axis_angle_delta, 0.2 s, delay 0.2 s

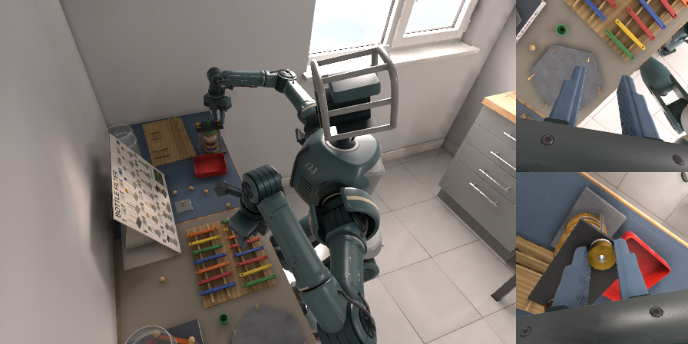R 438 -452 166, 0 0 -100, -90 43 0, 25. L 303 287 340, 13 -11 -98, -65 -76 0, 32. Base. Camera 296 734 979, -2 -72 -69, -100 2 2

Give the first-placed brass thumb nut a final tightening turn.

right rotation: 0.07 0.10 -0.99 0.9; gripper: 3.6
left position: 0.0 -0.1 0.0
base: 0.0 0.0 0.0
